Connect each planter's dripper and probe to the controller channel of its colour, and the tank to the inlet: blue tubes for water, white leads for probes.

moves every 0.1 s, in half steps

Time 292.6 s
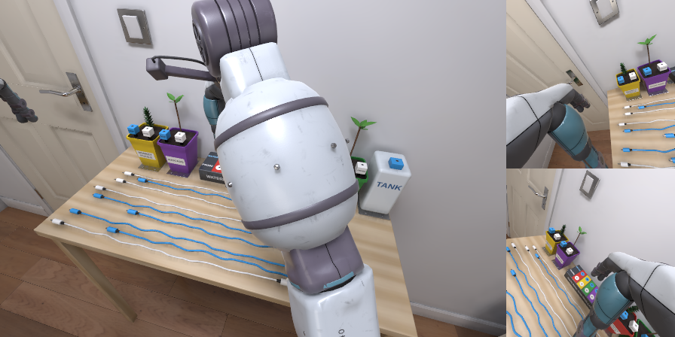C540 R487568356500600500485500599119t521486652i530630654m506630655e530589255 L367570361500600500514500401119t522514652i530370654m506370654e256520325

hold
Li499500500m500502500
Li497500500m500524498
Li494500500m500553482
Li493500499m502567454
Lm503550448
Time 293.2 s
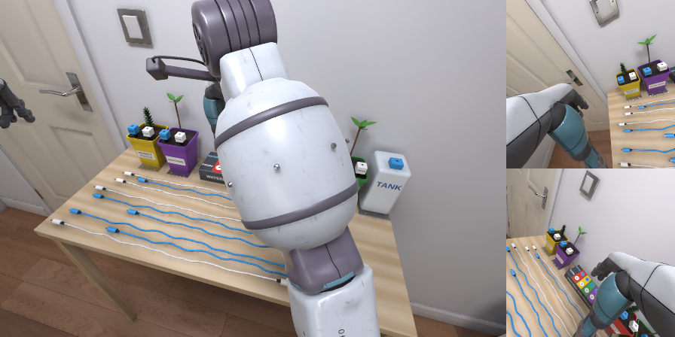C540 R487568356500600500485500599119t521486652i530630654m506630655e530589255 L367570361500600500514500401090t522514652i523372654m507433624e256520325

Lm502523462
Lm501506484
Lm500502492
Lm500501494
Ri499500500m500498500
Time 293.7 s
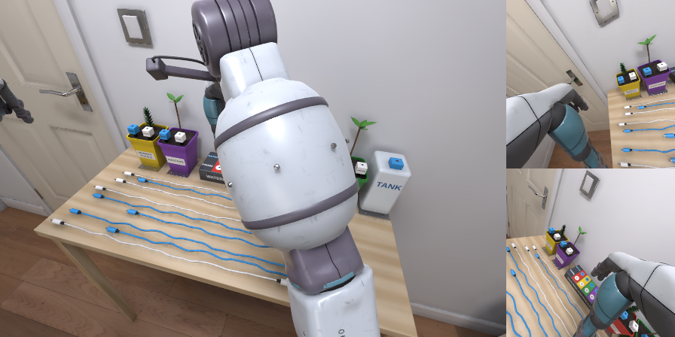C540 R487568356500600500485500599119t521486652i530630654m506630655e530589255 L367570361500600500514500401083t522514652i522374654m508446594e256520325

Ri497500500m500476498
Ri494500500m501446482
Ri493500499m502433454
Rm502450448
Rm502477462
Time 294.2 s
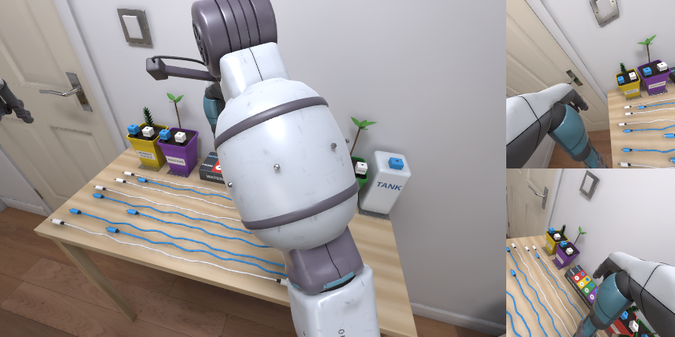C540 R487568356500600500485500599085t521486652i522626654m508557607e530589255 L367570361500600500514500401083t522514652i522374654m508446593e256520325

Rm501494484
Rm501498492
Ri499499500m500500494 Li499501500
R498504501505500504500t500503501i499496500 L500496503500502500500t500497501i499504501
R496512501512498509500t500507501i499493500 L501490507502504499500t500493501i500507500
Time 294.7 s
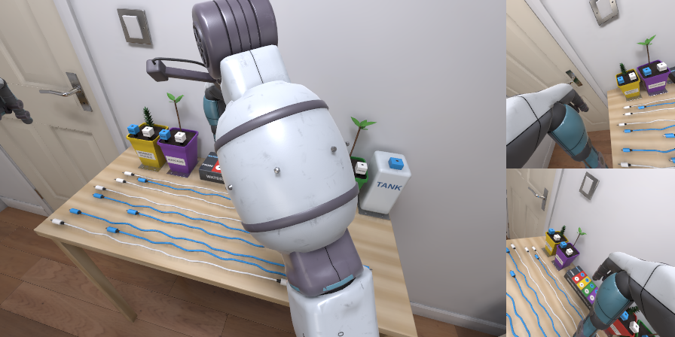C540 R487568357499600503485497599079t521487652i521619656m508555594e529590255 L367570362500600500514500401079t522513652i521379655m508446593e256520325

R493524501521496514500t500510501i500493499 L501482512502508499500t500490501i500507499
R490532503528494519500t500511501i500493499 L502476516502512499500t500489501i500508499
R488536504532494521500t500510500i500493499 L500472520502512499500t500490500i500508499
R489536506532494521500t500511500i500492500 L502472522500512497500t500489500i500509500
R488536504534494521500t500511500i500490497 L500476520502514496500t500489500i500510496
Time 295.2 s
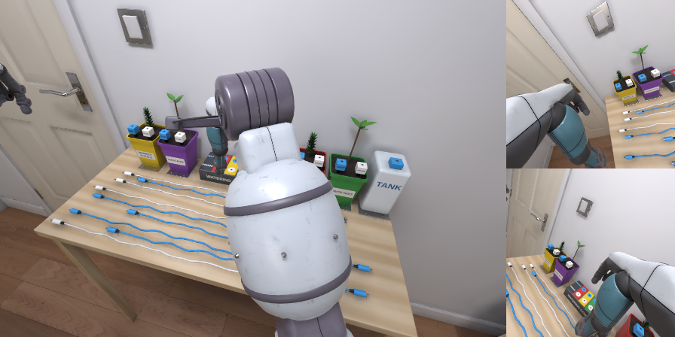C540 R484576359482595526483471594056t522504653i521608655m508555593e524611246 L368563366501600501504501400056t522496653i522393654m508446593e254521324

R488538504533494523500t500510499i501489491 L500480520503514498500t500490499i501511490
R488538504533494523500t500510493i502489485 L500488520503512498500t500490493i502510485
R488538507533494523500t502511487i503491484 L502492519502512499500t501489487i502509485
R488540507534494521500t502510483i502492489 L500500520500512497500t502490483i502509490
R485540507533492520500t502506487i501497495 L502502522500514497500t502494487i502510496e489512499
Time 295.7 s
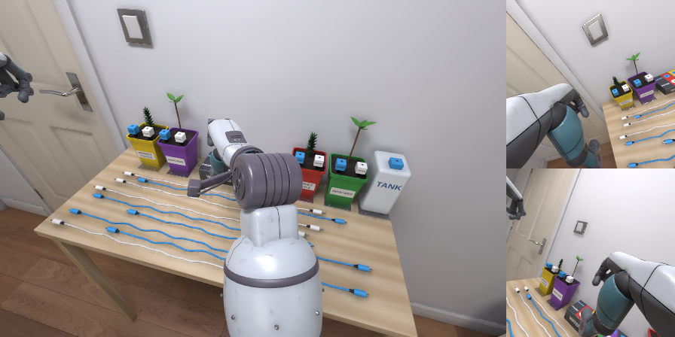C540 R480585361464578551486442580031t524522639i525591636m508555593e509640238 L368561371503600502492502400030t524478639i525410636m508446593e251523324

R485540507532492521500t501505492i501497499 L499506521503512498500t501494492i501510499
R482540509532492521500t500504497i500498500 L500508520503512498500t500492497i501505500
R478544514532490521500 L502510519503512498500t500490498i501503500
R469546522533488520500t500502499 L500514520500514497500t500492499
R450542534527486512500t500498501 L500516520500514497500t500498500i500501500
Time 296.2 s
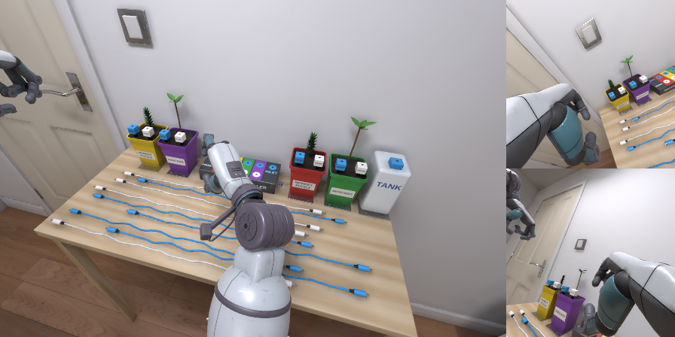C540 R473594365447554565492420559025t524526634i525588635m508555593e485664238 L369564376505600503481504402015t524467633i526418635m508446593e249528324

R430534547516482501500t500503499i500496499m500500498 L502518522502512496500t501498499i501506498m500500498
R425516551500480487500t500502500i500501500m500500499 L500518520503512498500t500502500i499501500m500499500
R430500547487484477500t500502499i500501500 L500518520503512498500t500498500
R440486540478488472500m500500501 L500520520503514498500m500500501
R447480533474490470500 L502522519502514496500i500499500
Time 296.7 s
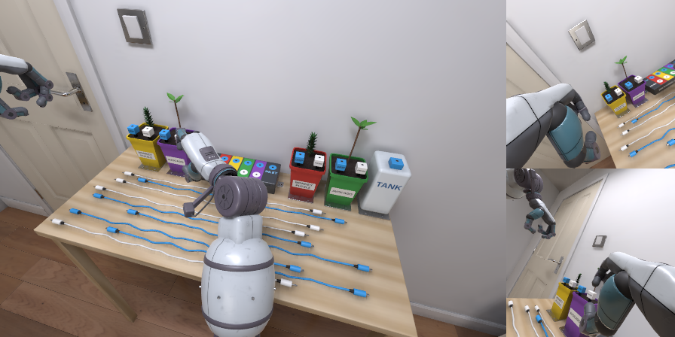C540 R455597377447565554472426562023t524528633i525589635m508555593e490660248 L369568382507600504470507405013t524466634i526419635m508445593e246534325

R453478531474492470500 L502522519500512497500
R458478530474494470500 L500524520502512499500
R459478529474496470500 L500524520503512498500e493518501
R458478528474496470500 L500524520503512498500
R458476528475496471500 L502520519502512496500
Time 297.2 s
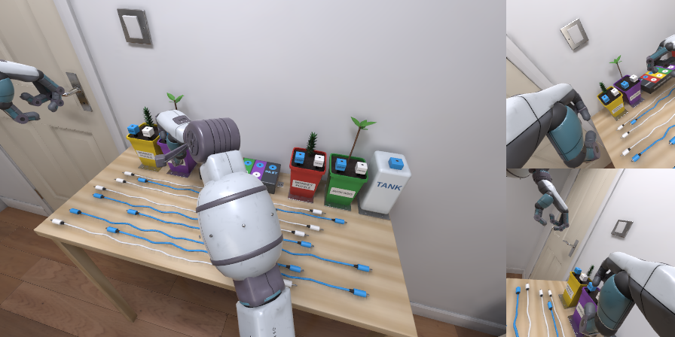C540 R445592383465587534452452573024t524528633i525589635m508555593e514630263 L370574387509599505460508409013t524466634i526419635m508446593e244540326

R460478526476494473500 L502522519500512497500
R467482523480496478500 L501518517500510497500
R477488516485498484500 L499514511502508499500
R485492509490498490500 L499506506
R492492506494500492500 L501504504502504499500
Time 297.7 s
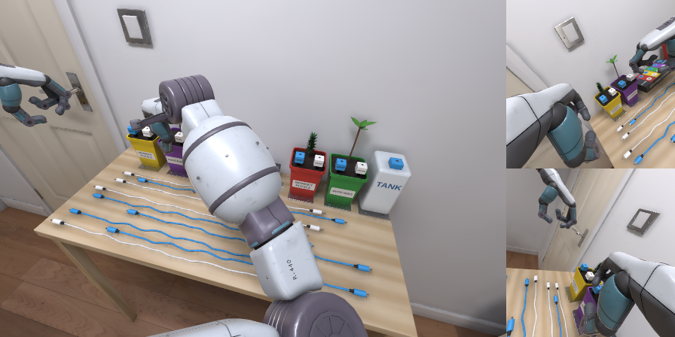C540 R439589387479596520443471577024t524528633i525589635m508555593e525596273 L370577390511599505454510412013t524466634i526419635m508446593e243545327

R492494506495500494500e509442511 L501506504
R486496508494498495500e505450516 L499508506500504500500
R485496509494498495500e500458523 L499506506
R489494509494498492500e500462520 L499506506502504499500
R493494508493500491500e493488531 L501506504
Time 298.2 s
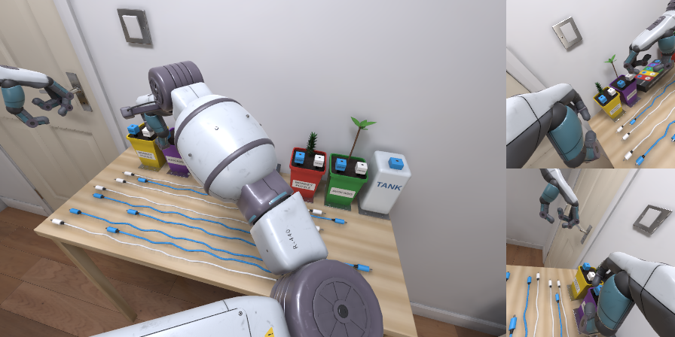C540 R436588389485598514441479578024t524528633i525589635m508555593e526583278 L370579391512599505451510414013t524466634i526419635m508446593e243547327

R490494510491498489500 L502508506502504499500
R483494514489498489500 L502510509500506500500
R478492517487498487500 L501512512499506498500
R477492516488498484500e452542588 L499512511500506497500
R477490513488496484500 L499510508502506499500
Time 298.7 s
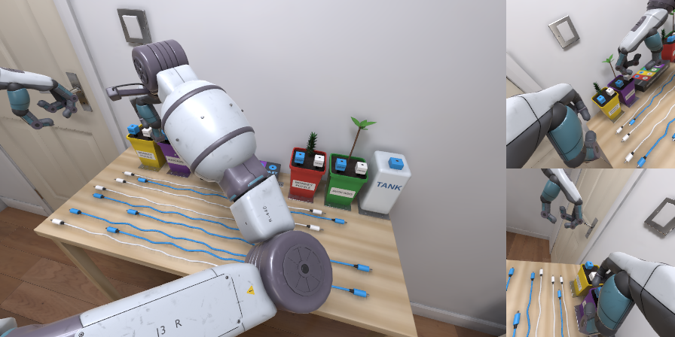C540 R432587392495600504438494579024t524528633i525589635m508555593e518592296 L370582393513599505447511416013t524466634i526419635m508446593e243550327

R479490512489496486500 L499508508502506499500
L501506504
R497498502498500497500
hold
hold
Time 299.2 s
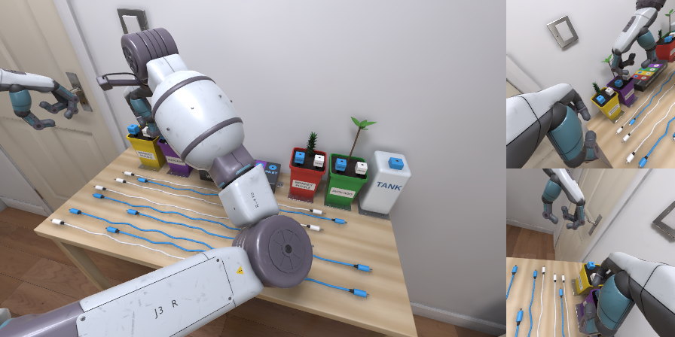C540 R431585393500600500437500578024t524528633i525589635m508555593e512594305 L370583394513599505445512417013t524466634i526419635m508446593e242551327

hold
R498502501 B499498498
B497494493
B495488486
B492482479
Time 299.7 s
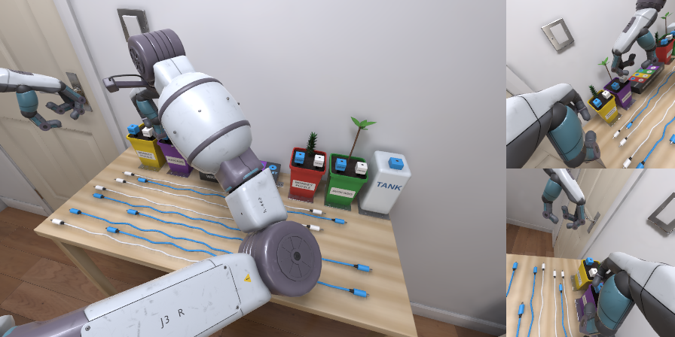C540 R438586390501600500439500580024t524528633i525589635m508555593e516594302 L377583393514599505443512419013t524466634i526419635m508446593e247551329

B489476472
B486472467
B484468462
B483466459
B482463456
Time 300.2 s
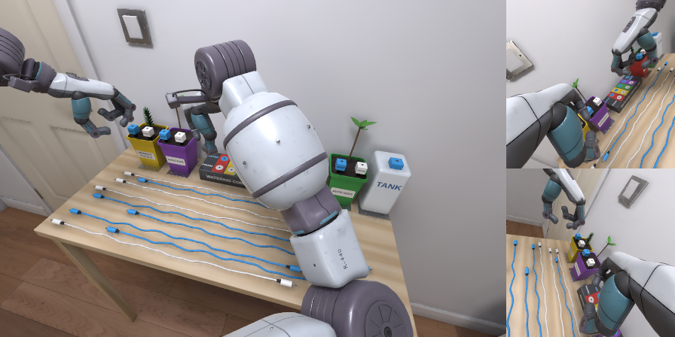C540 R476586373500600500450500587024t524528633i525589635m508555593e541594278 L417583384514599503433512426013t524466634i526419635m508446593e277551337

B482462455
B482462455
B482463456
B482465458
B484468461
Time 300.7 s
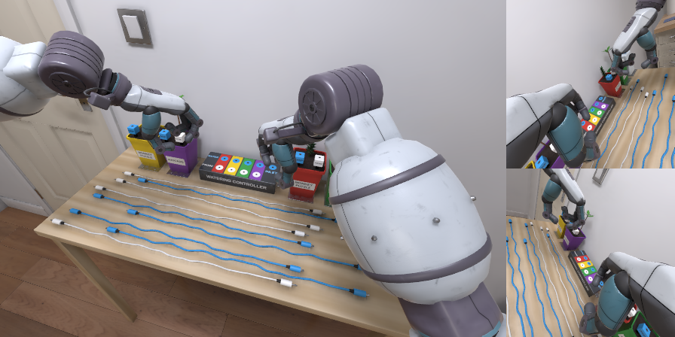C540 R520586347500600500464500593024t524528633i525589635m508555593e569594242 L463583367514599501423511438013t524466634i526419635m508446593e317551342

B486471466
L498500501 B488475471
B491480477
B493486483
B496492490
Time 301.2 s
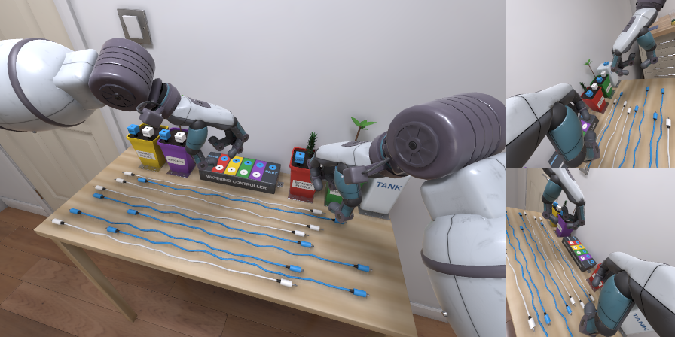C540 R543586329500600500472500596024t524528633i525589635m508555593e583594218 L488583353514599500418511445013t524466634i526419635m508446593e343551341

hold
hold
hold
hold
hold
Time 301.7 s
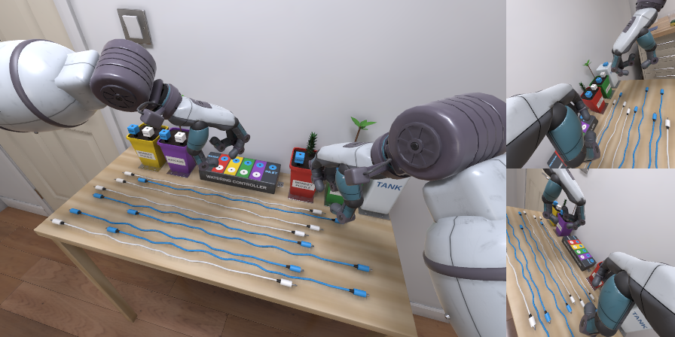C540 R542586329500600500472500596024t524528633i525589635m508555593e584594217 L488583354514599499418512445013t524466634i526419635m508446593e344551341

hold
Re504486492
R498500501e510466480
Re512454473
Re510454474
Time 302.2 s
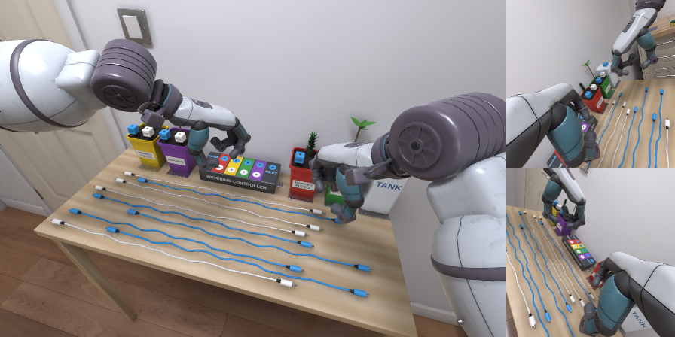C540 R542586329500600500472500596024t524528633i525589635m508555593e585589214 L488583353514599499417512445013t524466634i526419635m508446593e344551341

Re509456475
Re509458473
Re507462477
Re505466481
Re503468485
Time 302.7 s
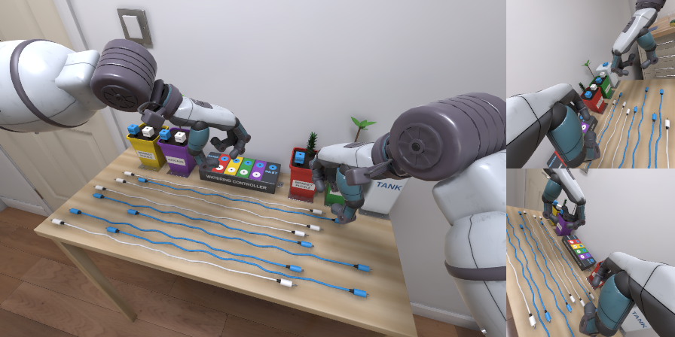C540 R543586329500600500473500596024t524528633i525589635m508555593e587579208 L488583353514599499417512445013t524466634i526419635m508446593e344551341

Re504470482
Re501474489
hold
hold
hold
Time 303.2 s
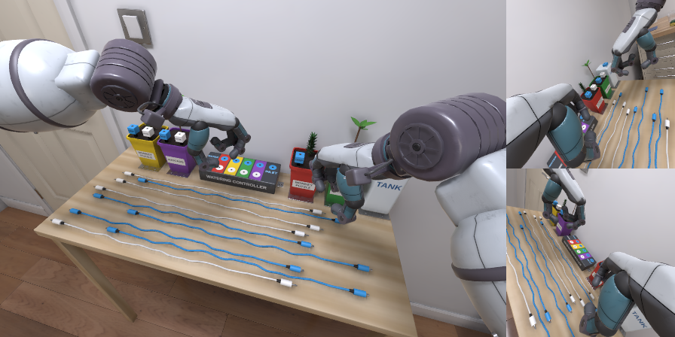C540 R543586329500600500473500596024t524528633i525589635m508555593e587574206 L488583353514599499417512445013t524466634i526419635m508446593e344551341

R505520519500490497500 L502500499504500502500
R511540540502480496500 L503498498505498504500
R516564563502470493500 L508500497509498505500
R523574576503464490500e491530560 L510500500511498507500
R521582582503460490500e487532574 L512500496512498509500
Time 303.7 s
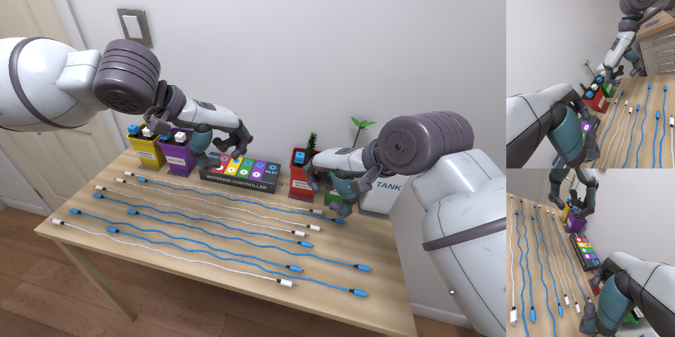C540 R546599342505600502452501588024t524528633i525589635m508555593e586579215 L489582353510599506418512444013t524466634i526419635m508446593e346548341

R523580581503460490500e484534574 L509500495513496507500
R521582580504460489500e479540574 L509498493513496507500
R522584577504462489500e477540574 L508498494513498507500
R521592570503468490500e476536564 L511500494512498509500
R523594558502476493500 L509502495512498509500
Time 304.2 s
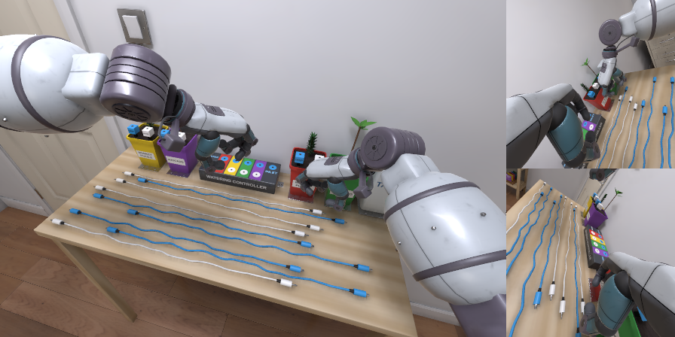C540 R552621362511599506427504568024t524528633i525589635m508555593e581589234 L491582352503598517418512444013t524466634i526419635m508446593e352543341

R518580539504488495500 L508498497509498505500
R510562520502496496500 L504500495508498504500
R505532506 L502500496
hold
hold
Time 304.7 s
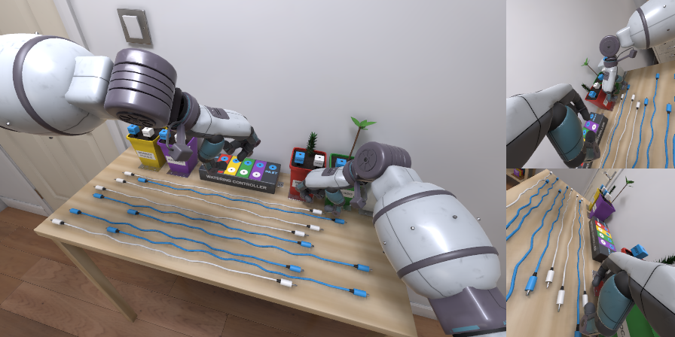C540 R554631366513599508424505565024t524528633i525589635m508555593e578594238 L492582352501598522419513443013t524466634i526419635m508446593e355541341

R499500498
hold
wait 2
R500500503 L498500501
hold
R498500501
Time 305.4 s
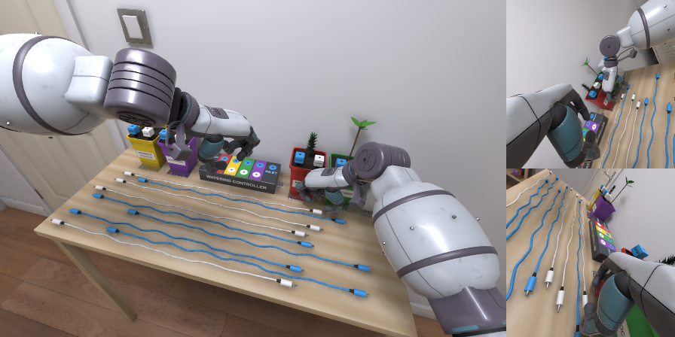C540 R554631366513599508424505565024t524528633i525589635m508555593e578594238 L492582352501598522419513443013t524466634i526419635m508446593e355541341

hold
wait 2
R504516502
R506532505
R508542507 L500500500
R506538508
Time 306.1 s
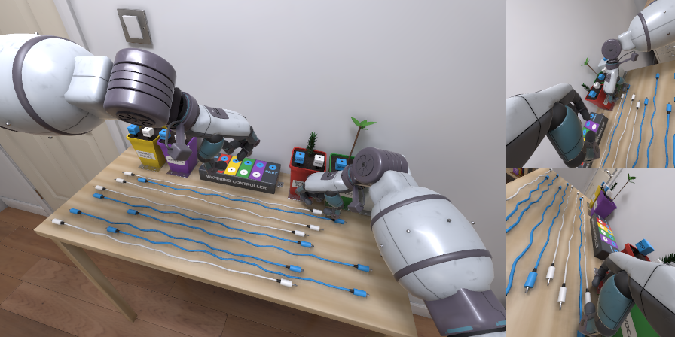C540 R555636367513599508424505565024t524528633i525589635m508555593e578596238 L492582352501598522419513443013t524466634i526419635m508446593e355541341

R505528506
R502518503
hold
R500502500
hold
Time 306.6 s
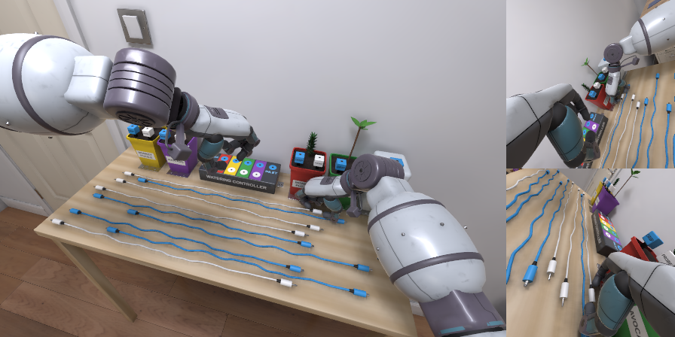C540 R556640367513599508424505565024t524528633i525589635m508555593e577597239 L492582352501598522419513443013t524466634i526419635m508446593e355541341

hold
hold
hold
Rt500501500i500499500
Rt500505500i501495500
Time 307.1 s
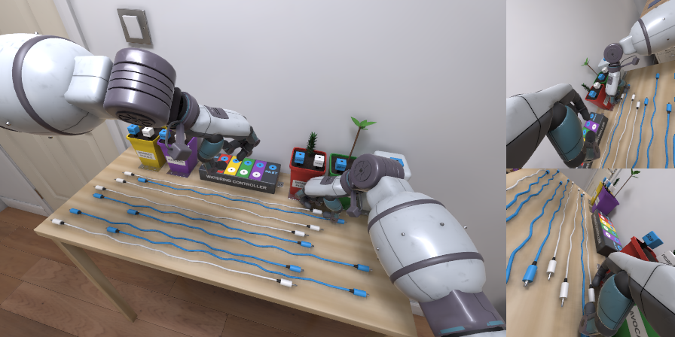C540 R556640367513599508424505565024t524528633i525589635m508555593e577597239 L492582352501598522419513443013t524466634i526419635m508446593e355541341

hold
Ri500495500
Rt500502500i500495500
Rt500502500i500495500
Rt500502500i501495500
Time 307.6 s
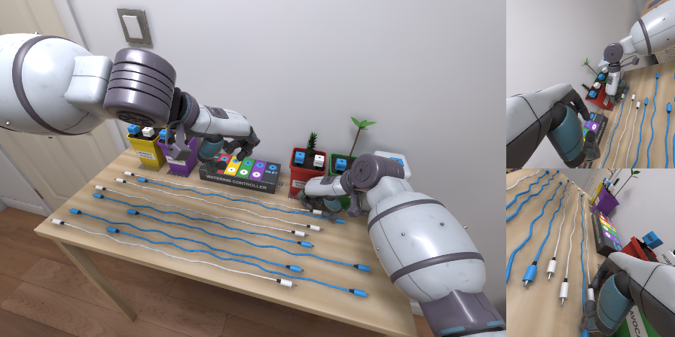C540 R556640367513599508424505565015t524533633i526581635m508555593e577597239 L492582352501598522419513443013t524466634i526419635m508446593e355541341

Rt500503500i501495500
Rt500503500i501495500
Rt500501499i500498499
Rt500503498i500496498m500500497
Rt500504498m500499496
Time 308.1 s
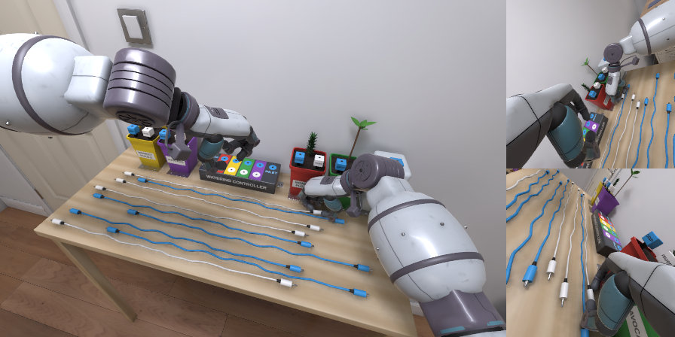C540 R556640367513599508424505565011t524534633i526577635m508555593e577597239 L492582352501598522419513443013t524466634i526419635m508446593e355541341

hold
Rt501504499i501496499m500500496
Rt501505498i501495498m500500496
Ri501494498m500500496
Rt500504498i500496499m500500496
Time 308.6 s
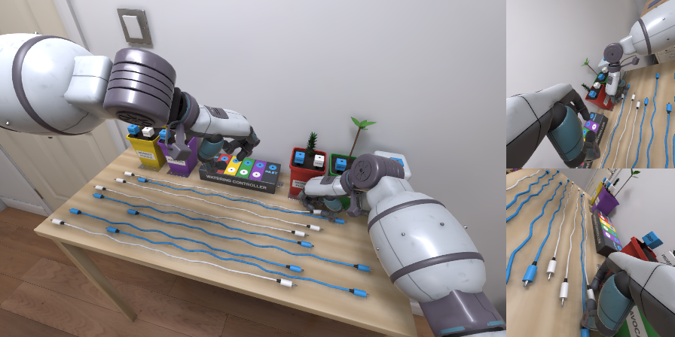C540 R556640367513599508424505565010t524535633i527577635m508554586e577597239 L492582352501598522419513443013t524466634i526419635m508446593e355541341

Rm500500496
Rm500500496
R498488497m500501497e505488496
R495472491
R499460470501504502500
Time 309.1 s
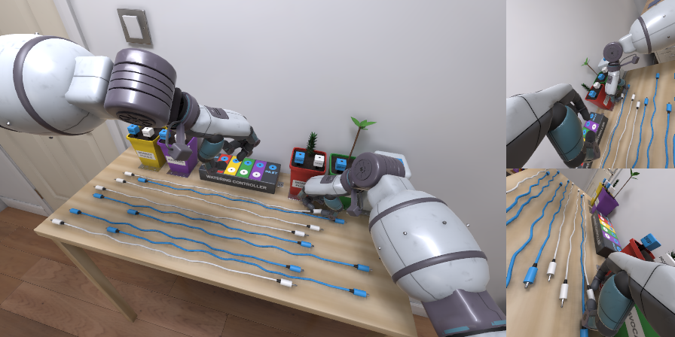C540 R556638367513599508424505565010t524535633i526577635m508555581e578595238 L492582352501598522419513443013t524466634i526419635m508446593e355541341

R504464446500510503500
R512478427498516501500t501504498m500500499
R514494421498518501500t501505498i501495498
R515516425500518500500t501506498i501494498
R512530437500514500500t501507497i501493497m500501499
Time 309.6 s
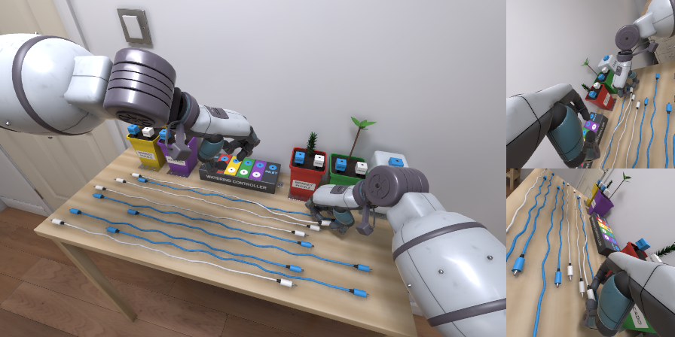C540 R558634350514599506433505574010t524535634i526576635m508555580e584591219 L492582352501598522419513443013t524466634i526419635m508446593e355541341

R506536462498508501500t501508497i501493497
R503530485i501492496
R502520499i501493498
hold
R501510502t500503499i500498501
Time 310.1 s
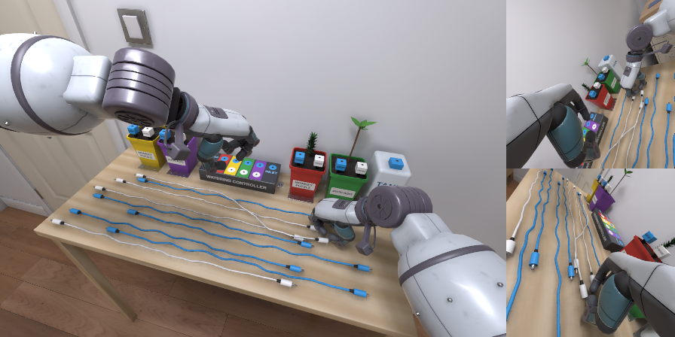C540 R558639345513599506436504577000t525543631i528569632m508556579e585591213 L491582352501598522419513443013t524466634i526419635m508446593e355541341

Rt500504499i500497500
Rt500504499i500496499
Rt501504500i501496500
Rt500504500i500497501
R501502502500500500500t500504500i500497501
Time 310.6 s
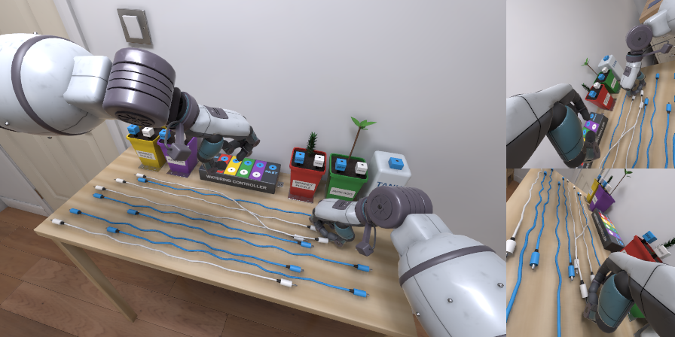C540 R559639345513599506436504577000t525547630i529564632m508556579e585591213 L492582352501598522419513443013t524466634i526419635m508446593e355541341

Rt500504499i500497500
Rt501505499i501496499
Rt501505499i501495499
Ri501496499
R500502500t501504499i500497499m500500498
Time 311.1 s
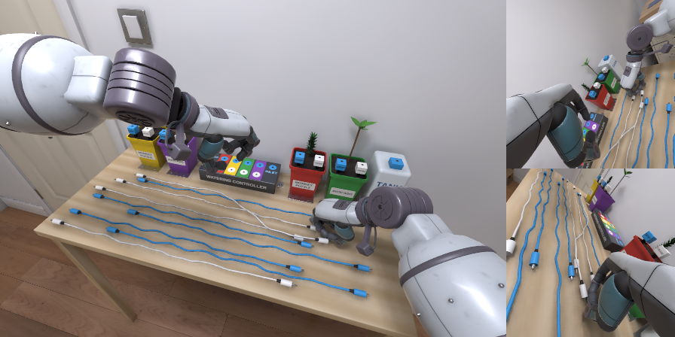C540 R559639345513599506436504577000t524548632i529563634m508556579e585591213 L492582352501598522419513443013t524466634i526419635m508446593e355541341

Rt501507498i501495498m500500499
Rt501507497
Rt501508497i501494497
Ri500494497
hold
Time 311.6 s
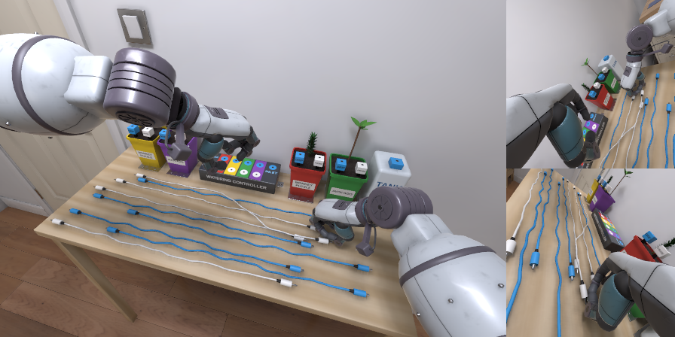C540 R558639345513599506436504576000t524549632i529563634m508556578e585591213 L492582352501598522419513443013t524466634i526419635m508446593e355541341

hold
hold
Rt501504498i501498499m500501498
R500498500t501500500i500501501m500500499
R500482500500504500500t501498500i500504501m500499501 L500500497502496499500
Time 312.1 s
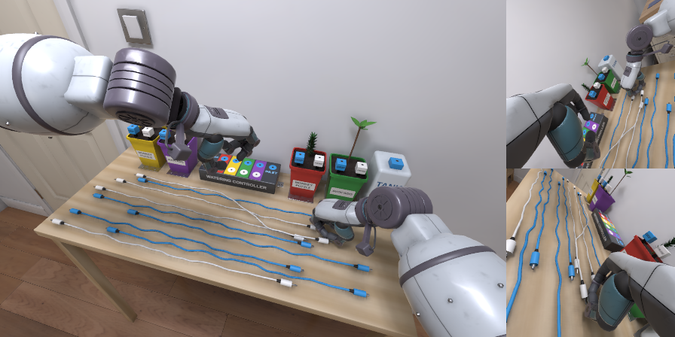C540 R559639345513599506436504576000t524548633i528564635m508557577e585591213 L492582352501598522419513443013t524466634i526419635m508446593e355541341

R500462500500510503500t500492500i499511501m500497509 L504500495504492495500
R498456497501524504500t500488501i498515500m500496511 L504500489508488491500
R497468492501538507500t500490500i498513500m500499512 L504500489510486490500
R498484491499548508500m500501508 L505500486511484489500
R498492491499550508500t500498500m500502505 L505500486510484487500
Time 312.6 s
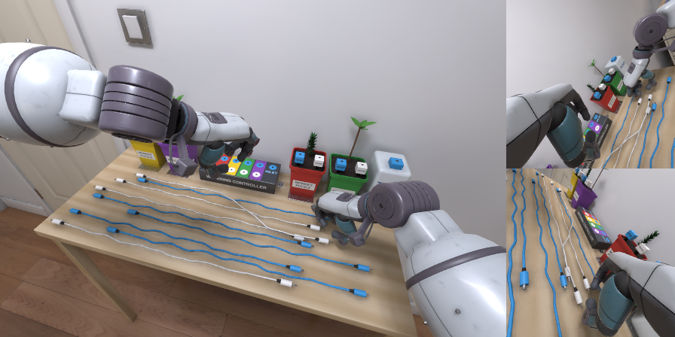C540 R558632344510600503456502590010t524537633i526580635m508554590e586588210 L493582350505596528426523436013t524466634i526419635m508446593e356541341

R497496492499550508500 L506502485510484487500
R497498492501550507500t500500501i500499500 L506502488511484489500
R498498491502550509500t500501500 L507502487511482489500
R498500491502548509500 L506502485510484490500e526498500
R498502491501540507500 L506502488508486491500e524494499
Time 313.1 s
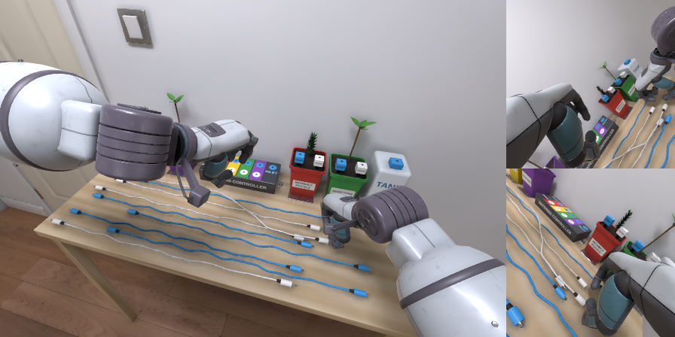C540 R557631342502600500498500600010t524537633i526580635m508555592e586586205 L494582347511592538439536429013t524466634i526419635m508446593e361542341

R498506494499530506500e500498500 L504500492508490494500
R498508497500518503500 L502502496505494496500
hold
hold
hold
hold
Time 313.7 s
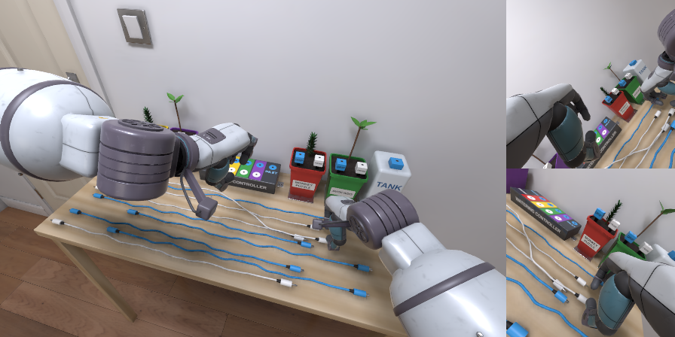C540 R557632341500600500513500599010t524537633i526580635m508555592e586586205 L495582346512590541444540428013t524466634i526419635m508446593e363542341

hold
hold
R502500499 L502502499
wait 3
R501516502500504500500
R502532503500506500500
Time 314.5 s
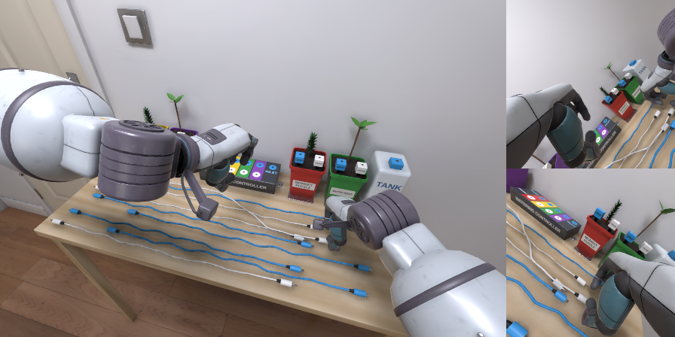C540 R557633341500600500514500599010t524537633i526580635m508555592e586586205 L495582346512590541444540428013t524466634i526419635m508446593e363542341

R502542503
R502536503500504500500
R500528500
R500518500
hold
